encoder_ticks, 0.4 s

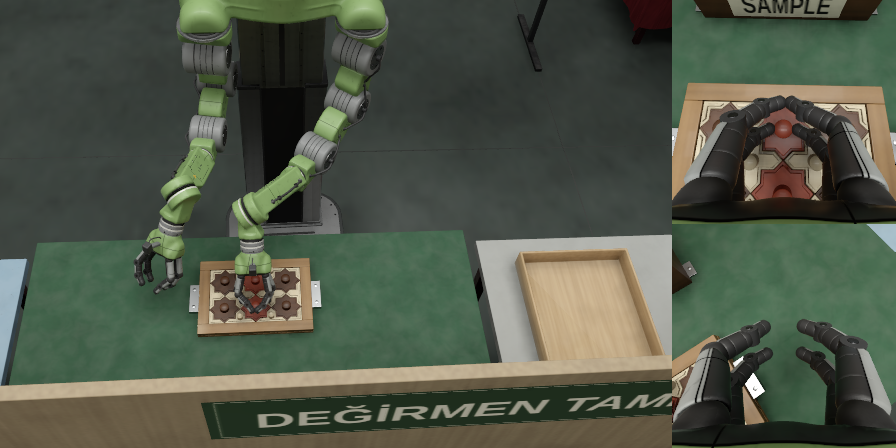R joints 10 -24 83 58 135 98 -98, 586 -356 107, 51 -35 -79, -57 -82 0, 28, tips 18 -22 146, 18 22 146, -18 22 146, -18 -22 146. L joints -38 13 41 56 129 91 -82, 636 -107 51, 65 0 -76, -2 -100 -1, 0, tips 18 8 146, 18 -5 146, -18 -18 147, -18 18 146. Torso joints 683. Base. Camera 1506 -63 1674, -56 10 -82, 9 99 5
2167,1773,2997,2705,3587,3164,931,28,18,-22,146,18,22,146,-18,22,146,-18,-22,146,1619,2196,2514,2680,3515,3088,1112,0,18,8,146,18,-5,146,-18,-18,147,-18,18,146,683,0,0,2048

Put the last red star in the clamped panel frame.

2167,1774,2997,2704,3587,3164,931,28,18,-22,146,18,22,146,-18,22,146,-18,-22,146,1620,2197,2509,2679,3519,3081,1116,0,18,7,145,18,-2,144,-18,-13,145,-18,12,145,683,0,0,2048
